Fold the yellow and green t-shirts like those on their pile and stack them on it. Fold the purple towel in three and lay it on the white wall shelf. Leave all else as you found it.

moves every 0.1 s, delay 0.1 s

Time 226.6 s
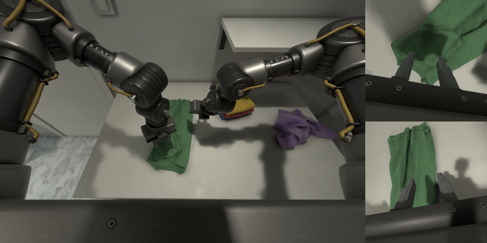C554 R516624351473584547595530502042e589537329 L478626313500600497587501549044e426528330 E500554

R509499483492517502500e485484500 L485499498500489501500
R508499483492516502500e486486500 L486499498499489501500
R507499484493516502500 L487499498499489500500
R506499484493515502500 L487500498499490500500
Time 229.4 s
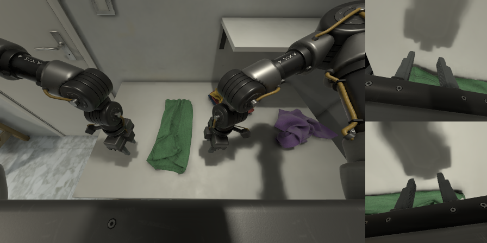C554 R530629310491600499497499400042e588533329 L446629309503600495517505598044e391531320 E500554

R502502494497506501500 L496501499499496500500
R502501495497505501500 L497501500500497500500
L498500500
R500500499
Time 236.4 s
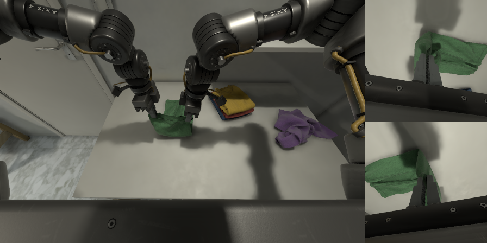C554 R507606334487599499487497401006e574519327 L473606338511599496513503599003e410516323 E500554

R504501538499500499500e495499500 L504501535499499499500
R504505538 L504505536
R504507537500499499500 L503508535499499499500
R505511536499499499500 L504510534
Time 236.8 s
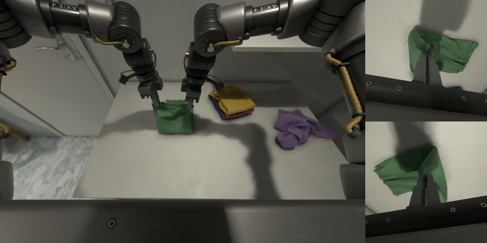C554 R509607349488599497488496401006e571520327 L475607353513599494512505599003e416519326 E500554

R505513536 L504513533499499499500e520510508
R504517534500500499500 L504516532
R504520533500500499500 L503519531500499499500
R503523531499500499500 L503523529
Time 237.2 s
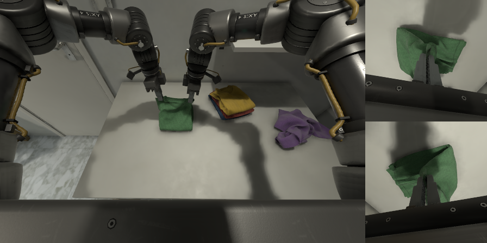C554 R511614364489599495489494401006e564526330 L476614366514599492511506599003e424525329 E500554

R503525530499499499500 L503526528499499499500
R503527527 L503528525
R503529524500500499500 L502529522499500499500
R502530519500500499500 L502529518
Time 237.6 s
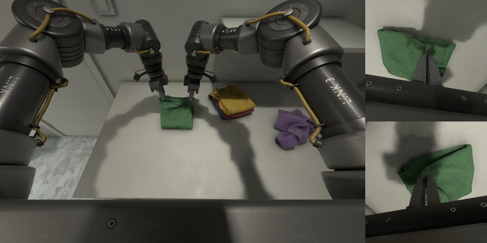C554 R512625375490599493490492401006e555536331 L477625377515598491511508599003e434535332 E500554

R501530516499500499500 L502530515499499499500
R501527512499499499500 L502527511
R501523509 L501523509
R501513505501500499500 L501512505
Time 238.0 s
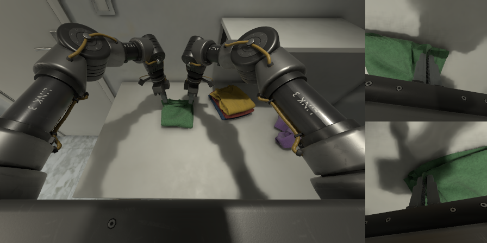C554 R513636380492599491491491401006e546547331 L478636382516598490510509599003e442545333 E500554

L500504501
L500500499500500500500
hold
hold
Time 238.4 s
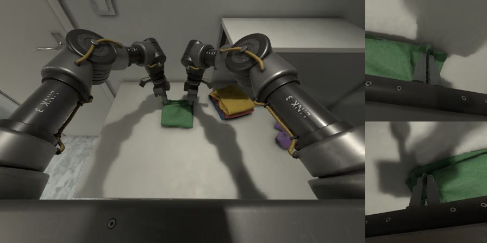C554 R513637381492599492490492401006e545548331 L478637383516598490510508599003e443547334 E500554

R500501502500500500503 L500500501500500500510
R501501503500500500512 L500500502501500500515
R501501504501500500500 L500500504
R500500504502500500512 L501500505501500500511
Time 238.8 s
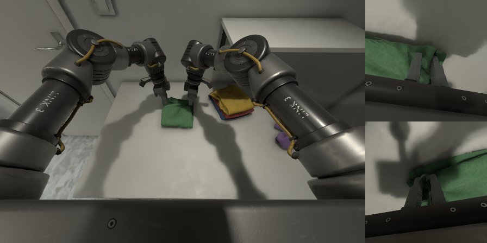C554 R513638382492599493490492401018e544549331 L478637383516598491510508599018e443547334 E500554

R500500505502500500500 L501501505502500500500
R501500506502500500505 L501501506502500500505
R501501507503500499500 L500501507503500499500
R501501508504500499500 L501500508503500499500
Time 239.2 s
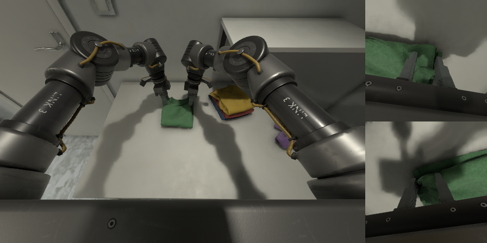C554 R513638384493600496490495401034e543549330 L479638386517598493511505599034e444548333 E500554

R501501511505500499500 L501501511505499500500
R501501515507500499504 L502501514506500500504
R502502515510500498500 L502502514508500499500
R502501513512500498500e515498504 L501500513509500499500
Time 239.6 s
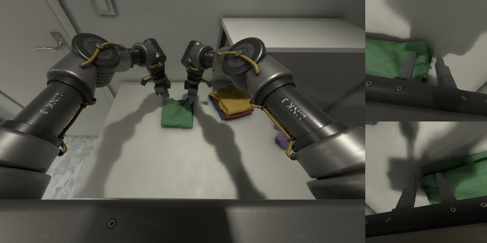C554 R514639390495600506490505401038e544550330 L479638391518598502510497599038e443549333 E500554

R501494507514500498500 L499494510511500498500
R501485503516500498500 L498485507513500498500
R501478500516500498500 L496478503514500498500
R500475499514500499503 L497475502513500497503
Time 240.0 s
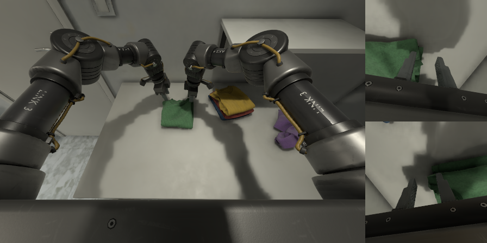C554 R514635392498596527491526404038e555544332 L479634394520596518510479597038e431544333 E500554

R501481498510499499500 L496482501509502498500e478483496
R501489498507497498500 L496490500506504501500e490487497
R502494497504494497500 L496494498504507503500
R502495496503491496500 L496494497504509504500
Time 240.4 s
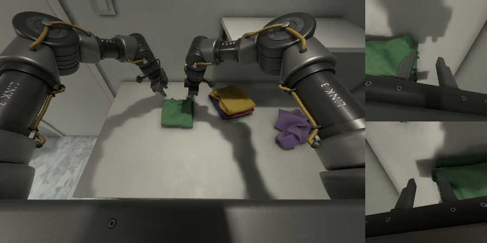C554 R515628391499593538496538407041e560538332 L477628394521594528515469594041e424537332 E500554

R501495494503488495500 L495495494505511505500
R501495492503486493503 L495495493505513506503
R502496491502485492500e499488498 L495495493505514507500
R502497491502484492500e498485497 L495496492505515508500
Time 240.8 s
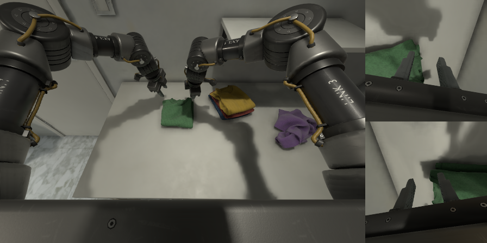C554 R515626388500591541517541410044e562534331 L475626392518593531534465587044e422533331 E500554

R501497490502483492500e499489498 L495497491505516508500
R501496490502482491500 L495497491506516509500
R501497490501482491500e505497500 L495498491506516509500e496493497
R502498491501483491500e506499500 L496498491505516508500e493498498
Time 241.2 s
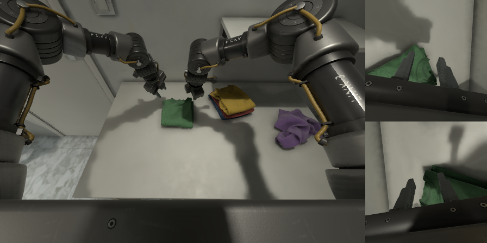C554 R516625384500590544543539419044e562530331 L473624388515593535557463574044e421529330 E500554

R502499491502483492500 L496499491505516508500e491502499
R501499492502483492500 L497499492505515508500e491503499
R501499492502485493500 L497500492505514507500e491503499
R502501492502486493500 L498500493505513507500e493502499
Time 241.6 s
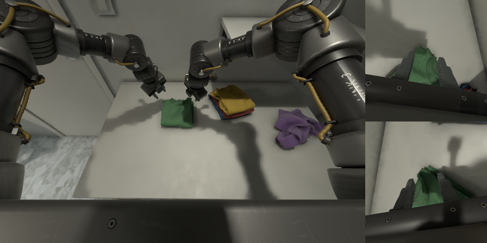C554 R516624380500589546565535433044e563528330 L472624385513591538575466556044e417530330 E500554

R503501493503485493500 L497501493506513507500e496499499
R503501494503484493500 L498501493506514507500
R504502493503484493500e507500500 L498502492505515507500
R503503493503485493500e510505501 L498502492505515507500e494501499
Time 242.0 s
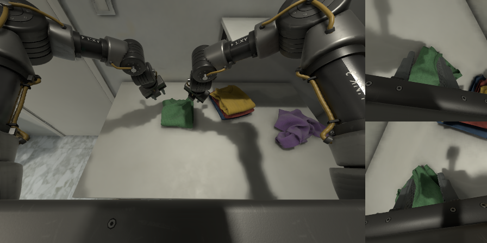C554 R518625378498587549582530450044e565526330 L471625382512589543588470537044e416529329 E500554

R503503493503484492500e509505501 L498503492506515507500e491507500
R504503493502484492500 L498503493506515507500
R504503493502485493500e509504501 L497503493505514507500
R504503494503486493500e512506501 L498503493505514507500
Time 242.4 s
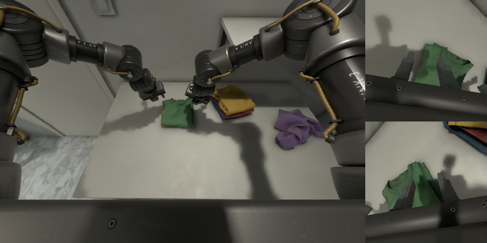C554 R519626375496585552593522471044e569528330 L470626379512587548596478516044e413530329 E500554

R503503494503486494500e509506501 L499503493505513506500e492506499
R503503495502487494500 L498503494505512506500e488511499
R502503496502488494500 L497503495504511505500
R501502496502489495500 L498503495504510505500
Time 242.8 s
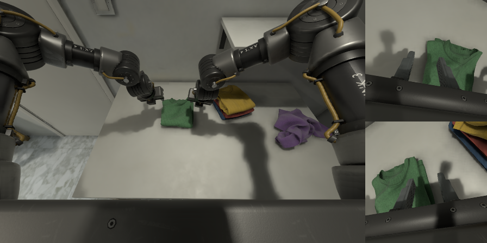C554 R520627373494584554599514490044e571529330 L469627376514585552599486497044e409533328 E500554

R502502496501492496500 L499502495503508504500
R503501497501494497500e507505501 L500501497502506503500
R501501498
L500501499501501500500
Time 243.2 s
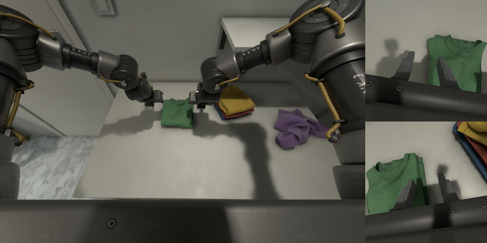C554 R521628372493583555600509499044e573531330 L468628375515584553599490487044e408533328 E500554

hold
L499500499500500500500
L500499500
hold
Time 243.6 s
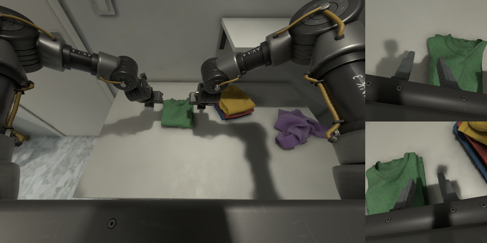C554 R521628372493583555600509499044e574531330 L468628375515583553599490487044e408533328 E500554

R497502499500499500500 L504502499
R491507497 L510507496500499500500
R486512497500499500500 L516512493
R485515497500499500500 L518515493500499500500
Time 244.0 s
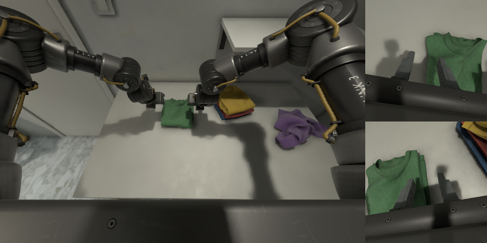C554 R517631371492583555600509500044e571533331 L472631373515583553599490488044e412535330 E500554

R487516498 L514516495
R491517498500499500500 L510517497
R495516499 L505516499
R497514500 L503514500
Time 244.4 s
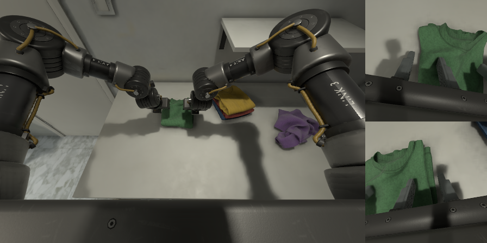C554 R513638370491583554600509501044e567539332 L476638372514583553599490489044e417541331 E500554

R497512500 L502512499
R498509500 L502509500
R499507500e502511501 L501507500
R499506500e504512501 L501506500
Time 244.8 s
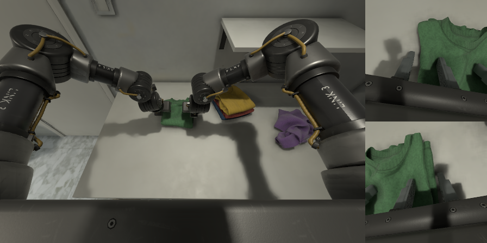C554 R513641371491583555600509502044e566543333 L477641372514583554599490489044e418544332 E500554

Re505509500 L501506500
R500503500
hold
hold
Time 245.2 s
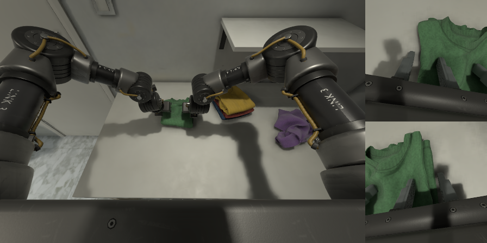C554 R512642371491583555600510501044e567545333 L477641373515583554599490489044e418544332 E500554

hold
hold
L501504500499502498500
R500503501500499501496 L501503500499504495496
R498502501 L501503500499504495500
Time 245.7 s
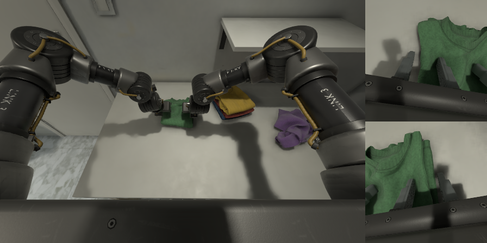C554 R512642371491583555599510502044e568545333 L477641373518583554598487487044e414545332 E500554

R498502500499499502492 L502503500499503497492
R498502500499498502500 L503502499499502498500
R499503500499498502494 L502503500500502498495
R498502500 L503503500500502497500
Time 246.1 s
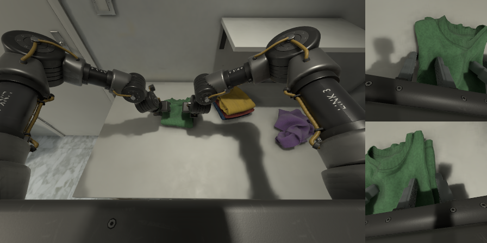C554 R511642371487583555599513504031e570545333 L478641372524582552597482484031e411546331 E500554

R498502500500499501496 L502503500499502497495
R497502501500498502500 L502502500499503497500
R498503501500498503495 L502502500499503496495
R497502500500497504500 L503503499499504495500
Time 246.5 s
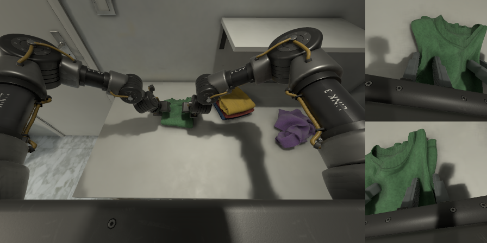C554 R510642371483582555599516506022e572546333 L480641372530580551595477481022e407548330 E500554

R497502500500497504496 L502503500500504494496
R497503500499497504500 L502502500500505493500
R498503500499496505495 L502502500499506493494
R497502500500495507500 L503503500499505493500
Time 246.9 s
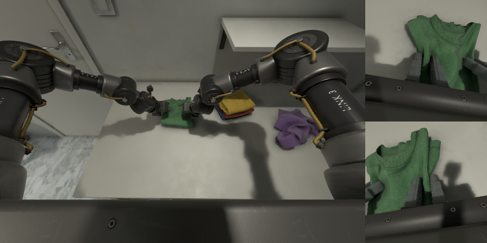C554 R509642371476581554597522509014e577547333 L481641372540577549592468475013e401551328 E500554

R498502500500495508495 L503503500499504494496
L503503500500503496500
R499503500499498502500
R498503500
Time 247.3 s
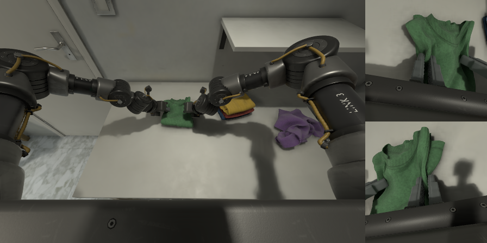C554 R508641371467578553594530514010e583549332 L481641372548574547588462471009e397554326 E500554

L500503500499500500500
R500503500500500500496
R500503500 L501503500499500500497
L500503500500500500504
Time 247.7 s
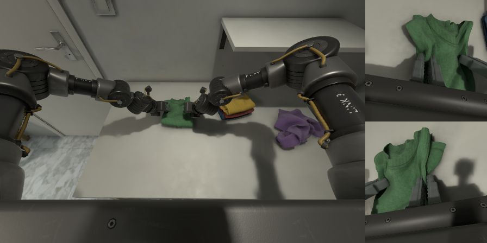C554 R508641371467578553594530515007e583550332 L482641372548574547588462471009e397554326 E500554

hold
L500503500499500501508
hold
L500503500500500501490
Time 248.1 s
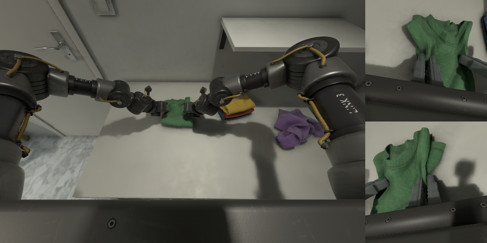C554 R508641371467578553594530515007e583550332 L482641372548574547588461471006e398554326 E500554

hold
hold
hold
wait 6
L499502500499498505510
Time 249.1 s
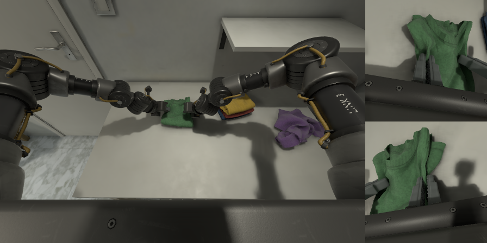C554 R508641371467578553594530515007e583550332 L482641372548574547588462471004e397554326 E500554

L499501500499495509511
L499500500500493512500
L498499500500493512516
L497497501500492513500
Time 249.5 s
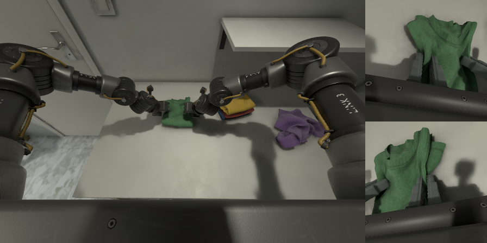C554 R508641371467578553594530515007e583550332 L481641372533580550594474479024e406549329 E500554

L496498501500492512509
L495499501501493511500
L494500501500495508511
L493500501500497505500
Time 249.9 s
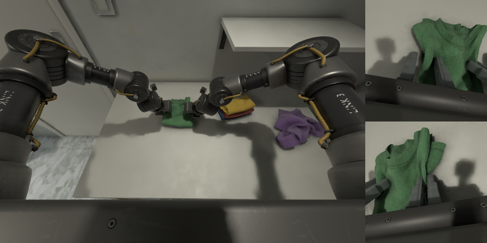C554 R508641371467578553594530515007e583550332 L479640372518583553598487487040e417545332 E500554

L494500501500499502506
L495501501
L496501501
L497502500500500499500
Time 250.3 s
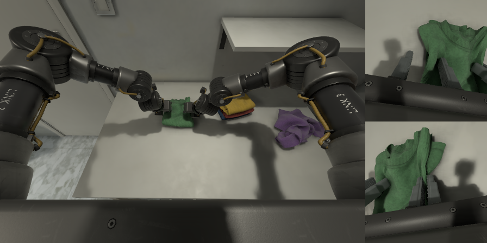C554 R508641371467578553594530515007e583550332 L477640372515583553599490488050e416544332 E500554

L499503500500501498500
L499504500500502497500
L500504501500503496500
L499504501499503496500
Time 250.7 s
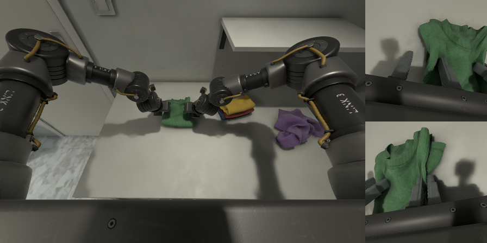C554 R508641371467578553594530515007e583550332 L477641372519583553598486487050e412546331 E500554

L500503500499502497500
L499502500500501498500
hold
hold
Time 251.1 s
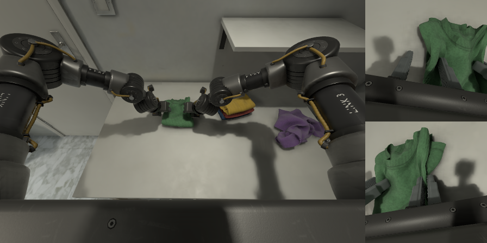C554 R508641371467578553594530515007e583550332 L477642372524582552597482484050e409547330 E500554

hold
L502502500500501499493
L503502500500502498487
L505502500499503497500
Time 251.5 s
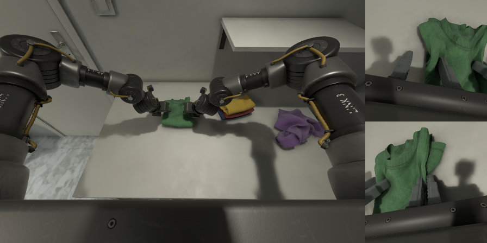C554 R508641371467578553594530515007e583550332 L477641372525581552597481483045e408548330 E500554

L505503501499503496488
L503502501500502496500
L502502501500502496496
L503502501499503496500
